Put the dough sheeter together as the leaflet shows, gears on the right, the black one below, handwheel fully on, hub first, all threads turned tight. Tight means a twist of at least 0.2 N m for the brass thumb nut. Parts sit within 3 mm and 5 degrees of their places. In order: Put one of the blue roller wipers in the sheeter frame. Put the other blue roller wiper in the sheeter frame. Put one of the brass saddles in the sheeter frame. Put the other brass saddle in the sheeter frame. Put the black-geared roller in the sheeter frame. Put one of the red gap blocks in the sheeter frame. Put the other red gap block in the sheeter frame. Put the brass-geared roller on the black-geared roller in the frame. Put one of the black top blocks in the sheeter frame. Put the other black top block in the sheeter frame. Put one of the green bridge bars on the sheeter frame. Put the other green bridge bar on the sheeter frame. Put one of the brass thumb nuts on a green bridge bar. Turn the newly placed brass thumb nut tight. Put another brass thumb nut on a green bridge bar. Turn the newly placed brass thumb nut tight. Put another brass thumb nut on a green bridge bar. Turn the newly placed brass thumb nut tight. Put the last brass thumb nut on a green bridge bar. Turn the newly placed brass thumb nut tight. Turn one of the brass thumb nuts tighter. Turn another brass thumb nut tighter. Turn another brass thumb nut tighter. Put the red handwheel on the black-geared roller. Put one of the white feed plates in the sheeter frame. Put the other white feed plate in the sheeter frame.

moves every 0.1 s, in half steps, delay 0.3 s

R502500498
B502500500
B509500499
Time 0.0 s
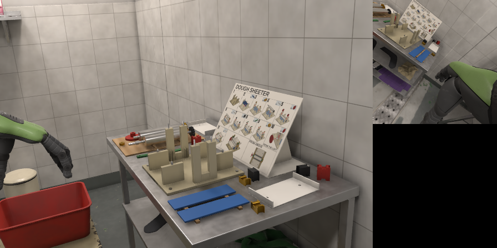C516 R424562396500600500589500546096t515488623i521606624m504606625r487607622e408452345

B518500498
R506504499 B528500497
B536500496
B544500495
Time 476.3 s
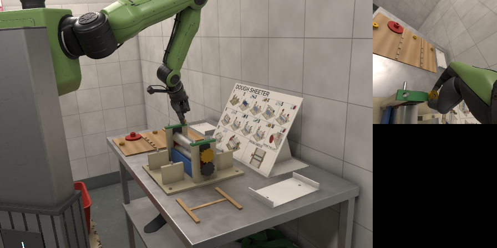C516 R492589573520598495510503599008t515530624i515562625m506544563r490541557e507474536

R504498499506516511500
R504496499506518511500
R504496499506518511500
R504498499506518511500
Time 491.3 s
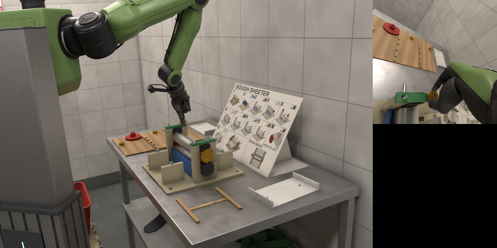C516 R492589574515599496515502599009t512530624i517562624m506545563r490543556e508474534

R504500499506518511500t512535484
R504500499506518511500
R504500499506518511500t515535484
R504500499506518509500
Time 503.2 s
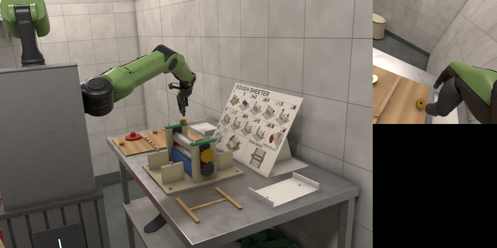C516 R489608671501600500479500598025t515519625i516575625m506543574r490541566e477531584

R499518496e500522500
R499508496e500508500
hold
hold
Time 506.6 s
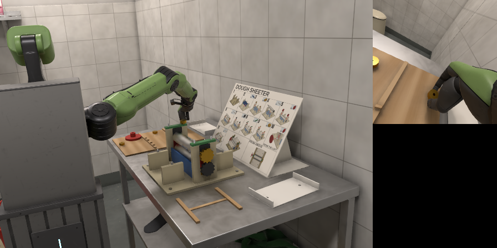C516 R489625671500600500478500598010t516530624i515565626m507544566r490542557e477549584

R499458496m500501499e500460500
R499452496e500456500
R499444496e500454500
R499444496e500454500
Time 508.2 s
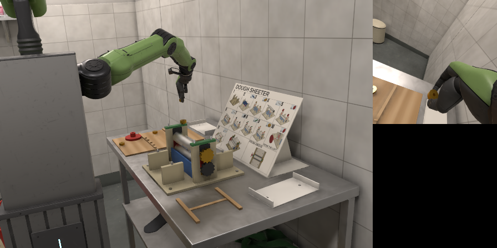C516 R489586671500600500478500597010t515530624i515565625m507545563r490543556e477511583

R499452494e500456500
R499452494e500456500
R499452494e500456500
R499454494e500456500
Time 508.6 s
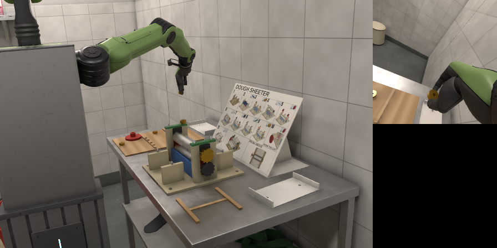C516 R489576671499600500478500597010t515530624i515565625m507545563r490543556e477501583

R499452494e500456500
R499452494e500456500
R499452494e500456500
R499454494e500456500
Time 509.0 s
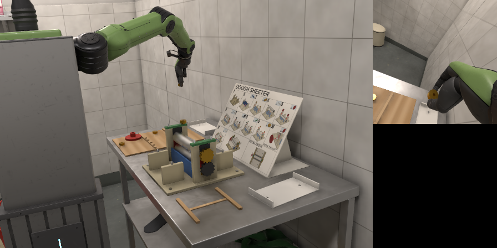C516 R489566672499600500478500597010t515530624i515565625m507545563r490543556e477491583

R499458494e500458500
R499466494e500460500
R499474494e500470500
R499482496e500482500
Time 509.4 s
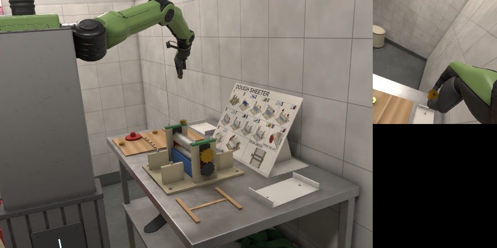C516 R489558672500600500478500598010t515530624i515565625m507545563r490543556e477484583

hold
hold
R489504486500490500500
R477510476498480498500
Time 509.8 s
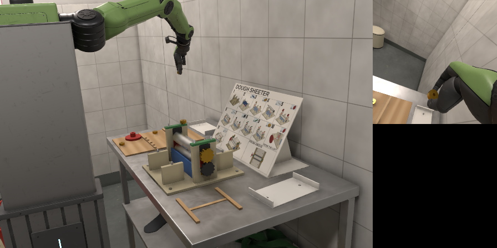C516 R489553671500600500478500598010t515530624i515565625m507545563r490543556e477477583

R466516466498474498500
R458518458496468499500
R454522455496464499500
R453522453498464500500
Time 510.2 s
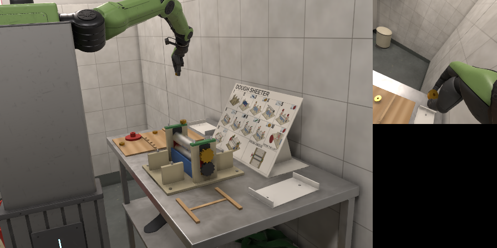C516 R486555669501600499469502595010t515530624i515565625m507545563r490543556e478477583

R453522453498466500500t499514496i502487496
R453522451496466501500
R452522449498464500500
R455522450498464500500
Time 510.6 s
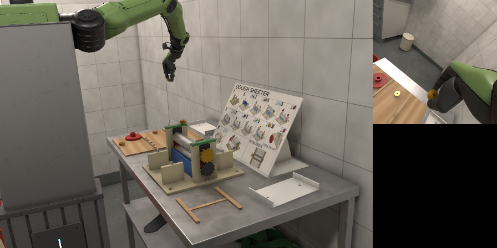C516 R475561659502600497442504582010t515530624i515565625m507545563r490543556e481475580

R462518455498470500500
R467514460500474502500
R475510469500480502500
R483506477500486500500
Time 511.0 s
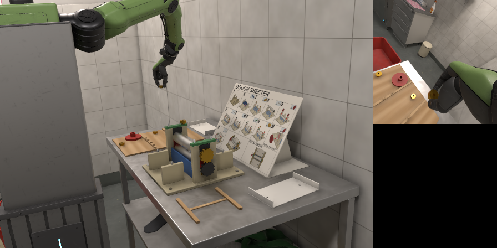C516 R466566650503600496425505566010t514530624i515565625m507545563r490543556e482475579

R491502486
hold
R501496494
hold
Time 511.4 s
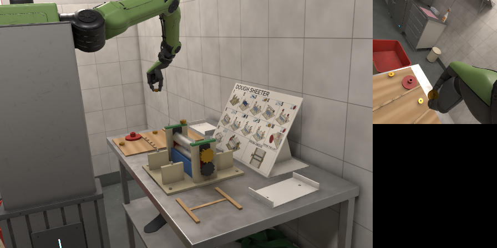C516 R461569645503600497417505555010t514530624i515565625m507545563r490543556e483475578

hold
Rt501514496i502486496
hold
hold
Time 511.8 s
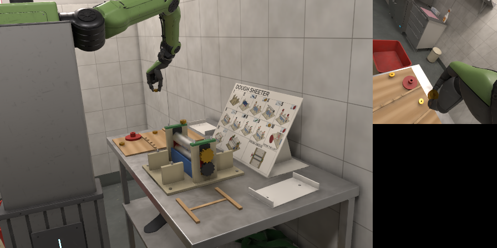C516 R461569645503600496417505555010t514530624i515565625m507545563r490543556e483475578

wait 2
B500500498
B500500491
B500500481
R503498495500500502500 B500500470
R505498493 B500500461
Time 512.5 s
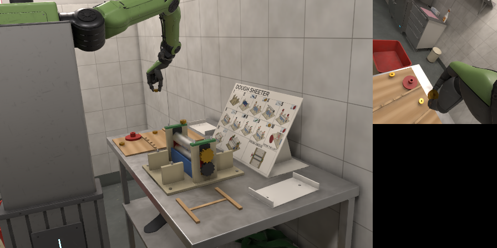C516 R462569644503600496417505556010t514530624i515565625m507545563r490543556e483475577

B500500453
R503496495500500500500 B500500445
B500500438
R501498494 B500500432
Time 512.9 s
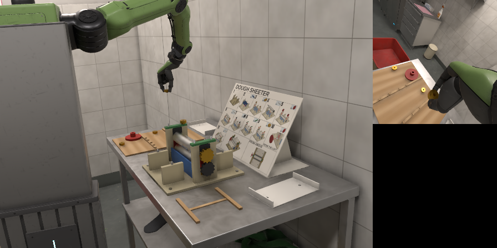C516 R479569635502600496424504565010t514530624i515565625m507545563r490543556e493476566

B500500427
Rt502514496i502487496 B500500424
R501498494 B500500422
B500500420
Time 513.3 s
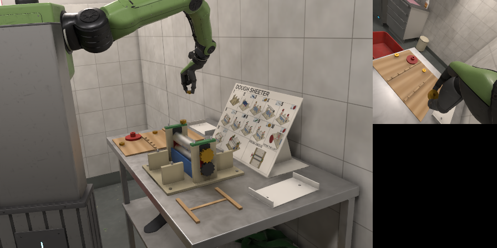C516 R508569614501600496439504579010t514530624i515565625m507545563r490543556e507476544

B500500420
B500500422
B500500424
B500500427
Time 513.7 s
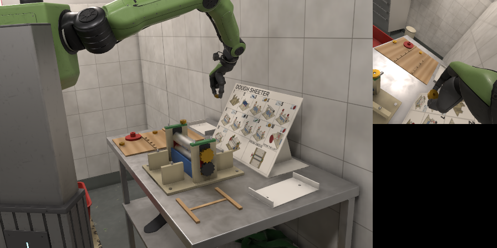C516 R535569583500600496460504591010t515530624i515565625m507545563r490543556e517476514

B500500433
B500500439
B500500447
R496496499 B500500456
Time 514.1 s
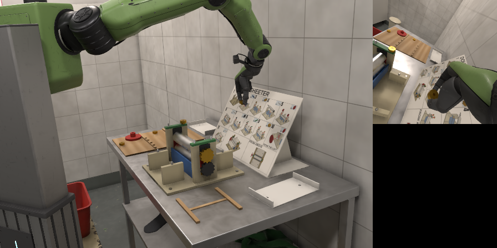C516 R550569553499600496478504598010t515530624i515565625m507545563r490543556e520476493

B500500464
B500500473
R496498499 B500500483
R494498501
